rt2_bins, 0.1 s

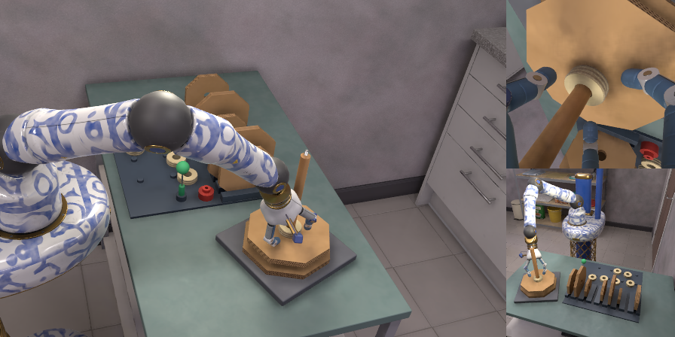R 614 -102 107, 40 23 -89, -81 53 -23, 74, tips 0 -47 147, 37 21 147, -40 23 147. Base. Camera 43 -947 1091, 37 68 -63, 91 -39 11

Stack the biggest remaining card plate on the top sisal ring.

0 125 126 130 128 128 128 118 128 128 128 128 128 128 128 128 128 128 128 128
